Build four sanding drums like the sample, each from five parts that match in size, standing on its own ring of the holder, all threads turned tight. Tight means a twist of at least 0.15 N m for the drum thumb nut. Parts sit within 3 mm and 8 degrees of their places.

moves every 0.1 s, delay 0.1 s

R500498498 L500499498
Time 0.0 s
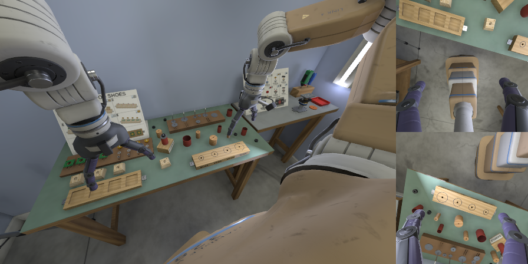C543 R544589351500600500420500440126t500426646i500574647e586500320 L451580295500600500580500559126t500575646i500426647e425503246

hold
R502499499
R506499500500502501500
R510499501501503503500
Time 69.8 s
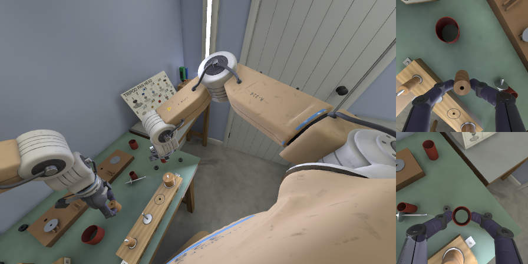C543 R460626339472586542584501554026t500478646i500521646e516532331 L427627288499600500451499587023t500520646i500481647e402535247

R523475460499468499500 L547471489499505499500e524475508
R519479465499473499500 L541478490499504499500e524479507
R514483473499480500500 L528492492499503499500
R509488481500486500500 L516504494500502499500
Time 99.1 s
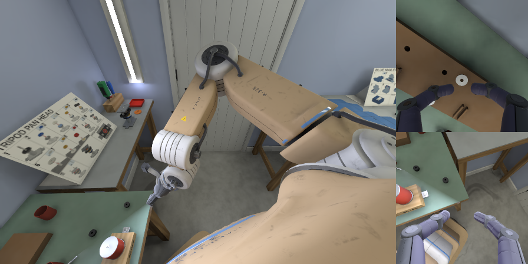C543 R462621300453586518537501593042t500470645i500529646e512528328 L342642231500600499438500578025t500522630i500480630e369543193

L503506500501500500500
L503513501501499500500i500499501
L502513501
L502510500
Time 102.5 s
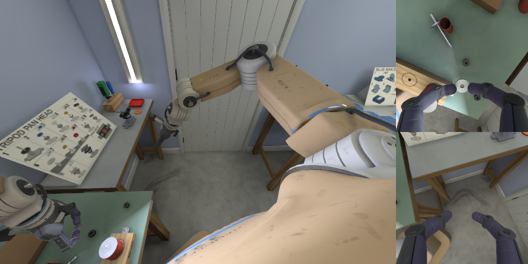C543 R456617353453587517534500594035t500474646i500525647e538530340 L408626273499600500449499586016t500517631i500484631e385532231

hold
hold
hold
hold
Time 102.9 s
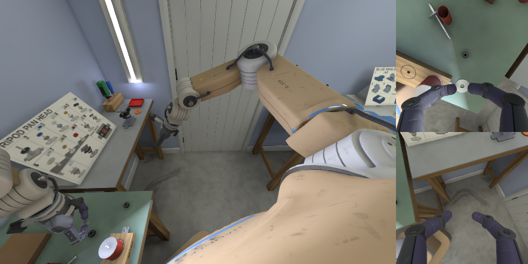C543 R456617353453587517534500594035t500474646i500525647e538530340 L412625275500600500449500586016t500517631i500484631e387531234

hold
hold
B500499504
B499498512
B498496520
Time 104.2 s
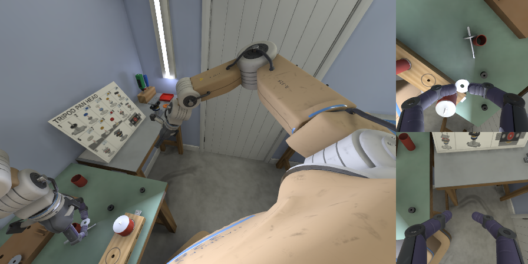C543 R456617353453587517534500594035t500474646i500525647e538530340 L411625275500600500450500586016t500517631i500484631e387531234

B494486577
B494485579
B494485581
B493485582
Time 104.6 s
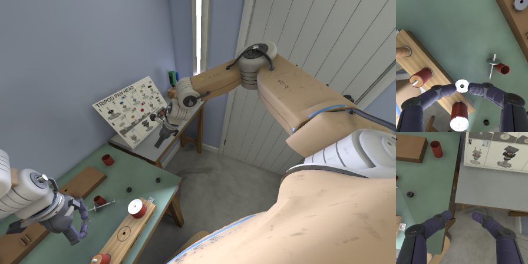C543 R456617353453587517534500594035t500474646i500525647e538530340 L412625275500600500450500586016t500517631i500484631e387531234

B493485582
B494486579
B494485579
B494486576
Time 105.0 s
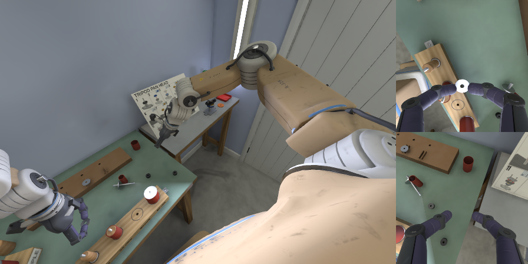C543 R456617353453587517534500594035t500474646i500525647e538530340 L411625275500600500450500586016t500517631i500484631e387531234

B495487572
B495488568
B495488563
B495489557
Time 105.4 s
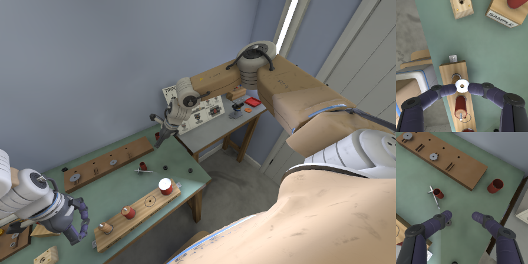C543 R456617353453587517534500594035t500474646i500525647e538530340 L411625275500600500450500586016t500517631i500484631e387531234

B495491552
B496492545
B497493537
B498495529
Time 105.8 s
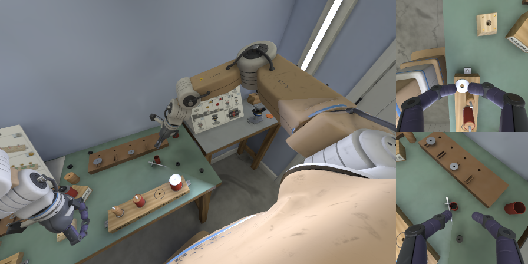C543 R456617353453587517534500594035t500474646i500525647e537530341 L411625275500600500450500586016t500517631i500484631e387531232

R501499499 B498496520
B499498513
hold
hold
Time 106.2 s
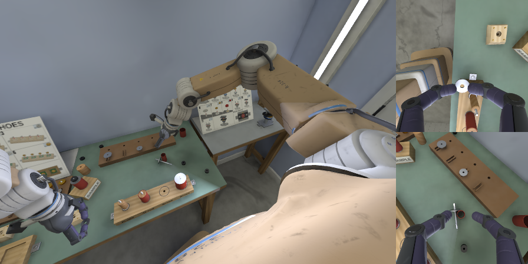C543 R456617353453587517534500594035t500474646i500525647e538530340 L412625275500600500450500586016t500517631i500484631e387531233

hold
hold
R501506499
R500516499
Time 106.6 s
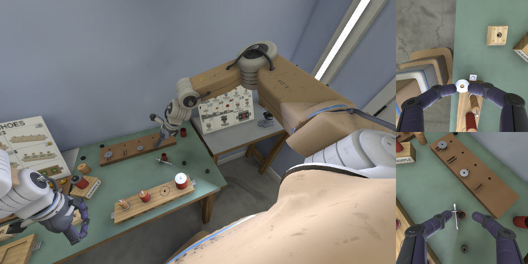C543 R456617353453587517534500594035t500474646i500525647e538530340 L412625275500600500450500586016t500517631i500484631e387531234

R500526499
R500532499
R500535500500499501500
R500534500
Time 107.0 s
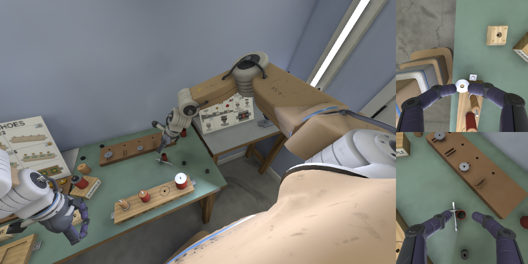C543 R456628353453587517534500594035t500474646i500525647e536537340 L412625275500600500450500586016t500517631i500484631e387531234

R501530499
R501522499
R500514499
R500508498
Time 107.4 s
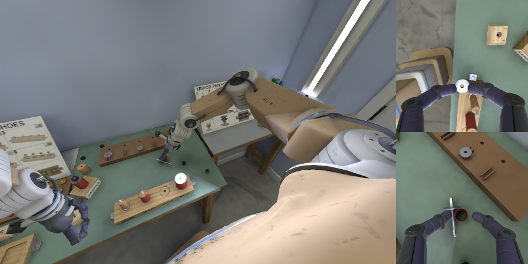C543 R456640354453587516533501594035t500474646i500525647e534546340 L412625275500600500450500586016t500517631i500484631e387531234

R501503499
hold
Lt500494496i500508497
hold
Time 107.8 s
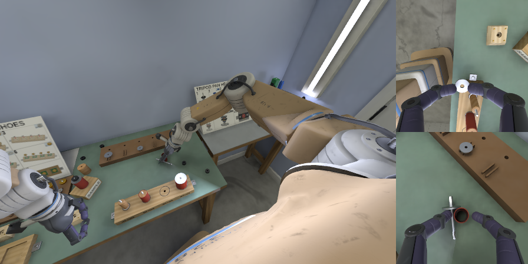C543 R456644354452586516533501594035t500474646i500525647e534548340 L412625275500600500450500586016t500517631i500484631e387531234

hold
hold
R500498498
hold
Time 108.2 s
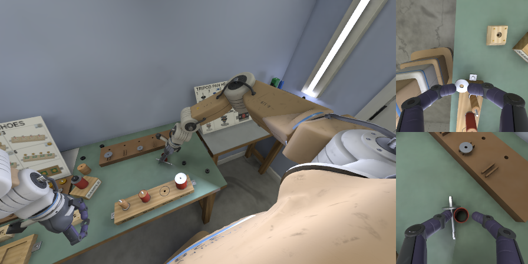C543 R456644354452586516533501594035t500474646i500525647e534548340 L412625275500600500450500586016t500516630i500483631e387531234

R500498498
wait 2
Rt500506500i500495500
R500499499500499500500
Rt500506500i500495500
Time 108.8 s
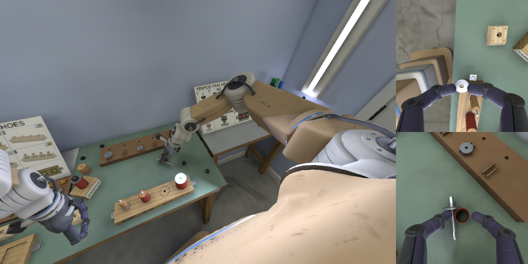C543 R455644353452586516533501594033t500475647i500525647e533548340 L412625275500600500450500586016t500516630i500483631e387531234

Rt500506500i500495500
R501498499500501500500t500506500i500495500
Rt500502499i500499499 Li500509495
Rt500504498i500493498
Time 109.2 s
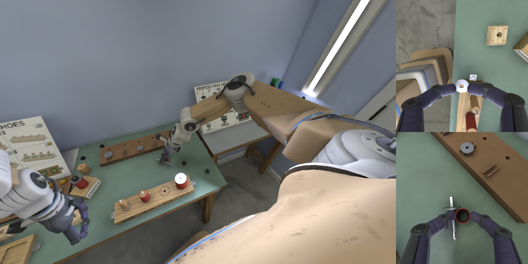C543 R455644353452586516533501594022t500482647i500520647e533548339 L412625275500600500450500586016t500516630i500483631e387531234

R500497499t500507496i500488495
R500488498t500509496i500486495
R500477497
R500468496
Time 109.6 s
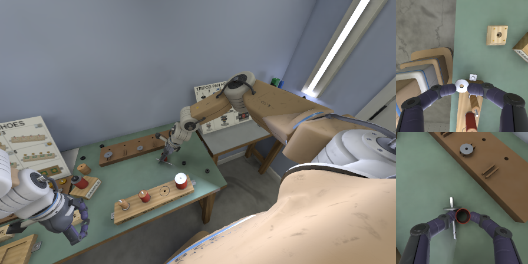C543 R455642353452586516533501594020t500483646i500519646e534547340 L412625275500600500450500586016t500516630i500483631e387531234

R498463493500499500500
R496462489500498499500i500487496
R494465485500497499500
R490466478500496500500 Lt500495498i500510495
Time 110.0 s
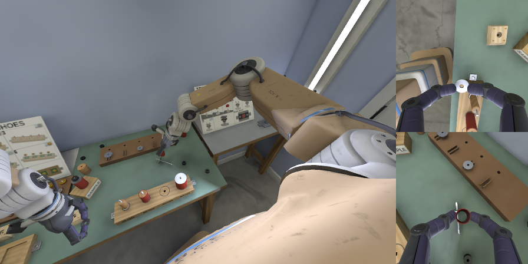C543 R454628351452586516532501595020t500483646i500519646e536538340 L412625275500600500450500586016t500516630i500483631e387531234

R487471470500495500500
R482477459500494499500
R478484450500492499500
R477493446500491500500e467494485
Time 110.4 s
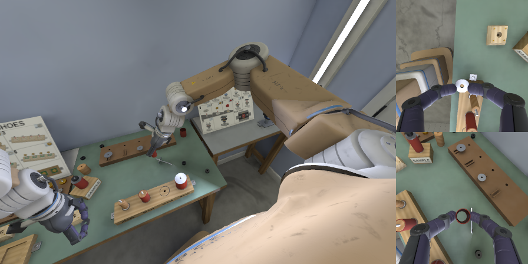C543 R448615338451586512525500597019t500483646i500519646e531529338 L411625275500600500450500586016t500517630i500484631e387531234

R476499444500491500500
R476502445500491500500
R477502445499491500500
R479502449499491500500
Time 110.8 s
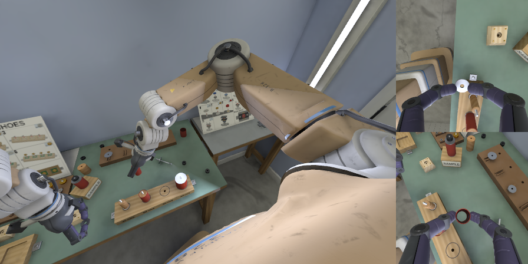C543 R438615315450587506512500599019t500483646i500519646e517528331 L412625275500600500450500586016t500517630i500484631e387531234

R482502457500492501500
R486501467500494501500
R491500478
R497499489500499500500
